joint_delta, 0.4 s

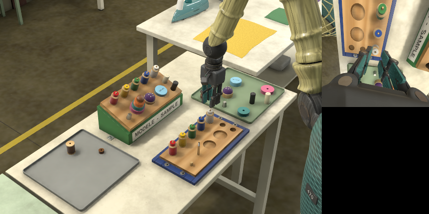R joints 169 24 -59 135 -9 -19 -85, 281 -624 132, 0 0 -100, 51 -86 0, 27. Torso joints 657. Base. Camera 794 785 1204, -18 -78 -60, -98 22 0

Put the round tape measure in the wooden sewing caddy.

R505501495501496499499500 B493500487
